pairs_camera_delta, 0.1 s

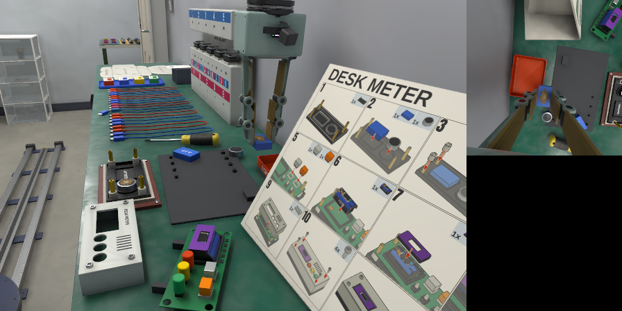R 59 -52 751, -4 92 40, -96 7 -27, 35. Base. Camera 346, 1 -92 -40

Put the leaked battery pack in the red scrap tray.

position x=+37 y=+14 z=+13 rotation rx=+0.0 ry=+1.2 rz=-1.4 grip=-3 | base forward=+0 left=+0 turn_left=+0.0
